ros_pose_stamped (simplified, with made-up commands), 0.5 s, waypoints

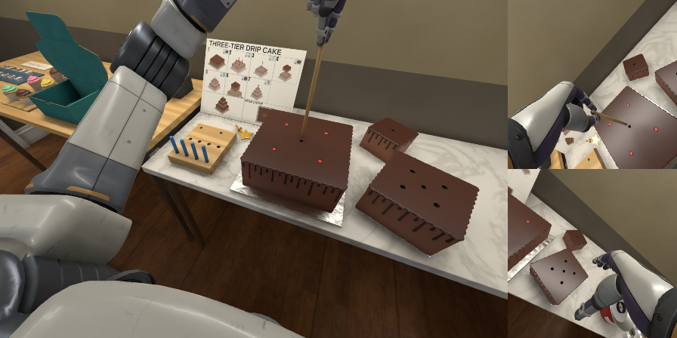R 468 -304 348, 0 0 -100, 100 0 0, 96, tips 15 -12 123, 21 106 124, 4 106 125, -13 107 122, -28 104 102. L 610 65 392, 0 0 -100, -96 27 0, 0, tips 15 -38 124, 16 -58 125, 7 -45 64, -10 -42 57, -22 -41 52. Base. Camera 123 28 508, 62 24 -74, 36 -93 0
right_pose: {position: {x: 0.4682, y: -0.3039, z: 0.3478}, orientation: {x: -0.707, y: -0.707, z: 0.000, w: 0.000}}
right_gripper: {position: 0.0960}
right_thumb: {thumb_x: 0.0150, thumb_y: -0.0120, thumb_z: 0.1231}
right_index: {index_x: 0.0211, index_y: 0.1056, index_z: 0.1242}
right_middle: {middle_x: 0.0040, middle_y: 0.1063, middle_z: 0.1253}
right_ring: {ring_x: -0.0125, ring_y: 0.1067, ring_z: 0.1216}
right_little: {little_x: -0.0281, little_y: 0.1044, little_z: 0.1022}
left_pose: {position: {x: 0.6097, y: 0.0647, z: 0.3917}, orientation: {x: -0.604, y: 0.797, z: 0.001, w: 0.001}}
left_gripper: {position: 0.0000}
left_thumb: {thumb_x: 0.0152, thumb_y: -0.0378, thumb_z: 0.1245}
left_index: {index_x: 0.0159, index_y: -0.0584, index_z: 0.1250}
left_middle: {middle_x: 0.0069, middle_y: -0.0448, middle_z: 0.0641}
left_ring: {ring_x: -0.0103, ring_y: -0.0417, ring_z: 0.0573}
left_little: {little_x: -0.0217, little_y: -0.0414, little_z: 0.0524}
base: {forward: 0.0000, left: 0.0000, turn_left: 0.000}

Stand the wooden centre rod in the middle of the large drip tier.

right_pose: {position: {x: 0.4683, y: -0.3034, z: 0.3480}, orientation: {x: -0.707, y: -0.707, z: 0.000, w: 0.000}}
right_thumb: {thumb_x: 0.0149, thumb_y: -0.0120, thumb_z: 0.1231}
left_pose: {position: {x: 0.6091, y: 0.0578, z: 0.3920}, orientation: {x: -0.604, y: 0.797, z: -0.002, w: 0.001}}
left_gripper: {position: 0.0004}
left_thumb: {thumb_x: 0.0160, thumb_y: -0.0444, thumb_z: 0.1223}
left_index: {index_x: 0.0169, index_y: -0.0524, index_z: 0.1229}
left_middle: {middle_x: 0.0069, middle_y: -0.0449, middle_z: 0.0640}
left_ring: {ring_x: -0.0105, ring_y: -0.0419, ring_z: 0.0570}
left_little: {little_x: -0.0214, little_y: -0.0415, little_z: 0.0525}
base: {forward: 0.0000, left: 0.0001, turn_left: 0.000}
